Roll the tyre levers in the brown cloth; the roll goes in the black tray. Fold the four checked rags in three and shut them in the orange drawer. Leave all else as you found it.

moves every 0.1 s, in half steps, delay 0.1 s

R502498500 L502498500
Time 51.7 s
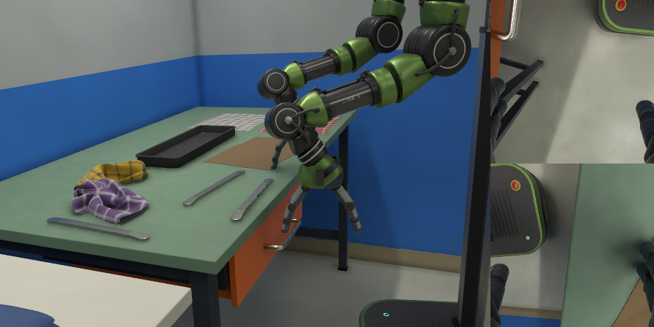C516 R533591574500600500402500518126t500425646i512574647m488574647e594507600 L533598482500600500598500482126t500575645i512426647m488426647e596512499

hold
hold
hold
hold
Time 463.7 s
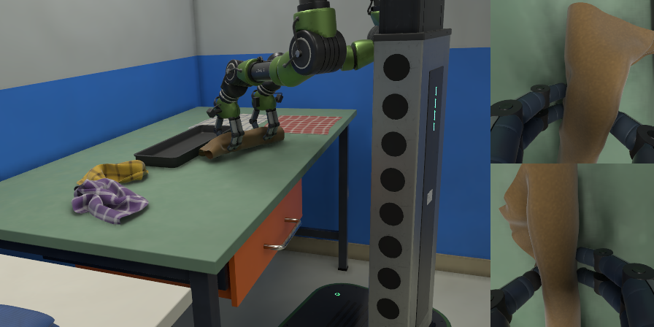C516 R512585642500600500572500431018t500475645i512511646m488510646e609513632 L482584614500600500427500569019t500523645i512487648m488487647e540512530

R480460510500486500500 L493462498501488502500
R474462512500484500500 L489464498501486502500
R468468514500484500500 L486470498500484500500
R466474515501482502500 L484474499500482500500
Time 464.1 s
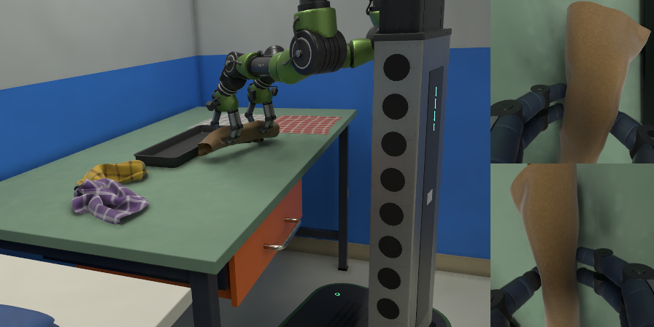C516 R508579644500600500577500436018t500475645i512511646m488510646e608513632 L481579614500600501423499564019t500523645i512487648m488487647e540512529

R463480514501482502500 L483480500498482501500
R463484514501482502500 L483482500498482501500
R461486514500484500500 L480486500498482501500
R458486514500484500500i500489496 L478488501500484500500
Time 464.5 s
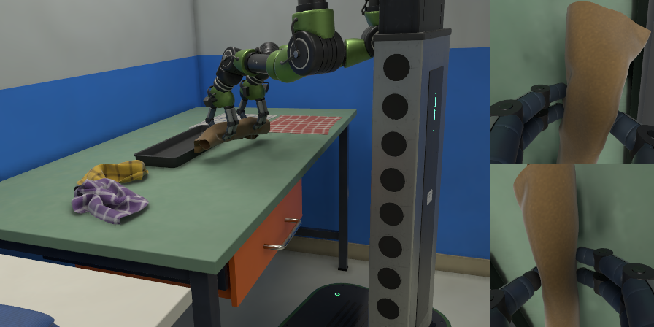C516 R502577646500600500583500444018t500475645i512511646m488510646e603513632 L478576614500600500417500556019t500523645i512487648m488487647e539512531

R457490516500484500500 L475490503501484502500
R457492516501484502500m500491497 L474492505501486502500
R457494516501486502500 L474494505501486502500
R456494515501486502500 L474496505500486500500
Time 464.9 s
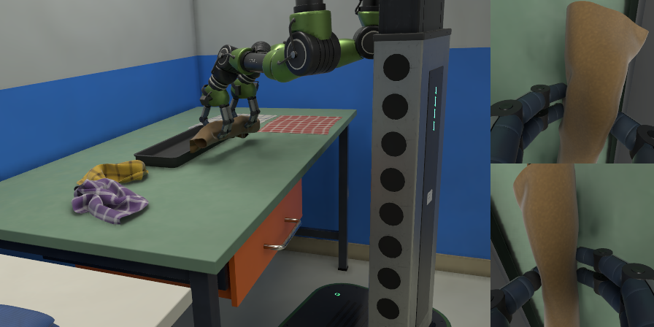C516 R495576649500600500588500452018t500475645i512511647m488510646e597513632 L473575615500600500412499548019t500523645i512487648m488487647e538513534

R456494515500488500500t500512496 L472496506500488500500
R457496516500488500500 L470496510500490500500
R457496516 L468498511498492501500
R457496516501492502500 L465498513500492503500
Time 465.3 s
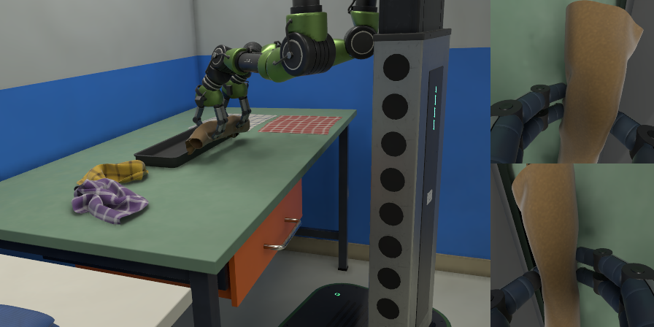C516 R486576652501600500591500459018t500475645i512511647m488510646e588513633 L468575616500600500409500542019t500523645i512487648m488487647e535513539

R456496515501494502500 L464498512
R456496515t500512497 L462496513501494502500
R457496516500496500500 L462496513
R457496516 L461496514
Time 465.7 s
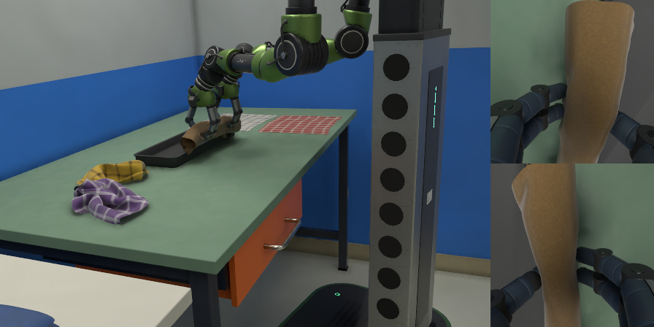C516 R480576654500600500592500461018t500475645i512511647m488510647e582512634 L462576618499600500408499539019t500523645i512487648m488487647e532513542

R457496516 L459496515500498500500
R457496516m500490496 L459496515
R457496516i500488495 L459496515
R460496517 L462496516
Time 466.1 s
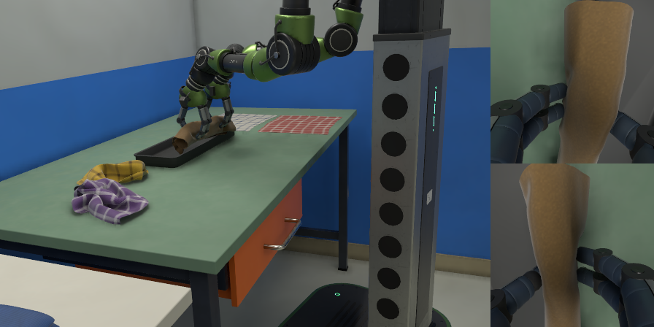C516 R472576657501600500592500462018t500475645i512511647m488510647e574511636 L455576621500600500407500538019t500523645i512487648m488487647e528513547

R466496515 L465496513
R471494511500498503500 L469496513
R479494508t500511496i500490496m500491496 L479496508
R488494507t500510497i500491497m500493497 L488494507
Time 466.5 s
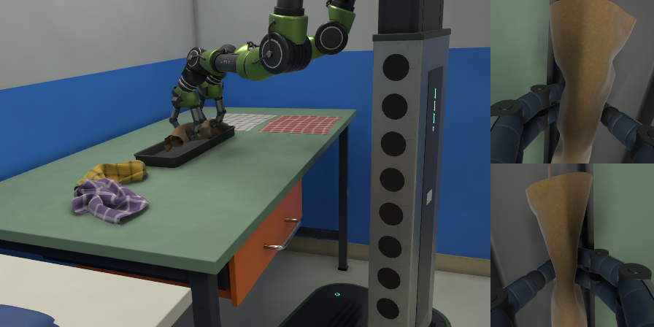C516 R466577660500600500593500462010t500479644i512507646m488506645e567508637 L448576623500600500407500538019t500523645i512488648m488487647e523512552

L495496504
R498494501i500490496
Rt500510497
Rm500492497
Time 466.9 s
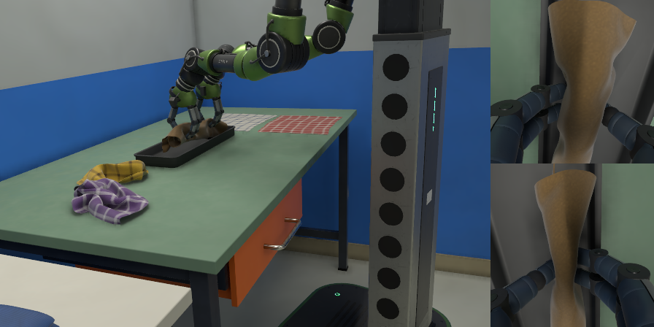C516 R465576660500600500593500463010t500479644i512507646m488506645e566508638 L448576624500600500407500538018t500523645i512488647m488487647e522512553

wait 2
Rt500511497i500490496
hold
Rt500511496 Li500513495
Ri500489495
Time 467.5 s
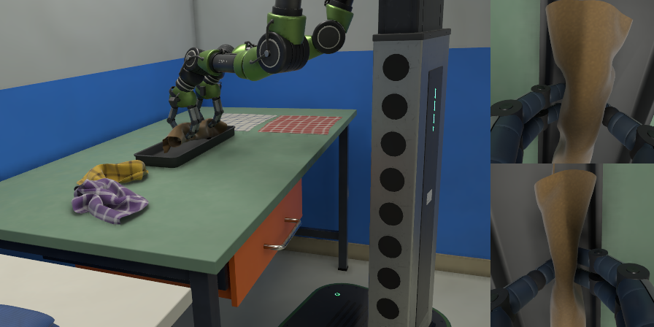C516 R465576660500600500593500463010t500479645i512507647m488506646e566508638 L448576624500600500407500538018t500523645i512488647m488487647e522512553

Rm500491496
Rt500511496
hold
hold
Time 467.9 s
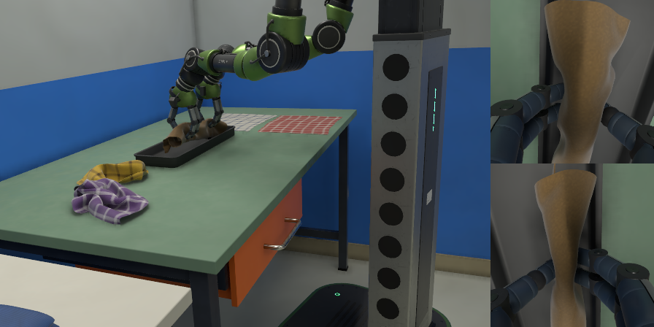C516 R465576660500600500593500463010t500479645i512507647m488506646e566508638 L448576624500600500407500538018t500523645i512488648m488487647e522512553

hold
hold
hold
hold
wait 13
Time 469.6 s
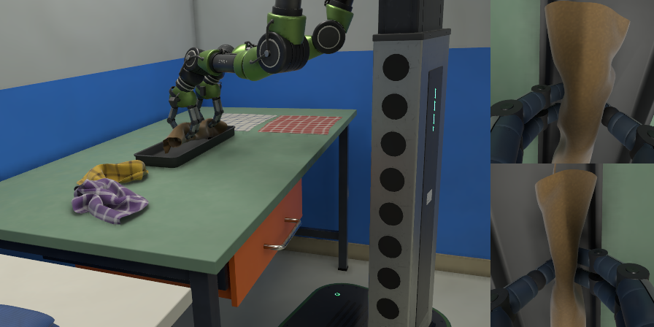C516 R465576660500600500593500463010t500479645i512507647m488505646e566508638 L448576624500600500407500538018t500523645i512488648m488487647e522512553

hold
R502498499 L502498499
R500504500 L500502500
R498510501 L496510501
R495516504 L494516502
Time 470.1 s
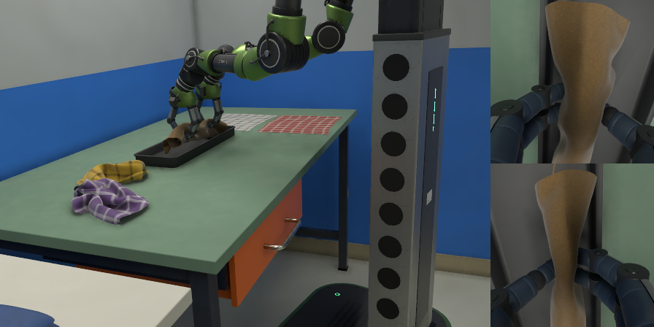C516 R465577660500600500593500463010t500479645i512507647m488505646e566508638 L448576624500600500407500538018t500523645i512488648m488487647e522512553

R491520504 L491520504
R488520507 L486520505
R485520506 L483520507
R483520507 L480518507
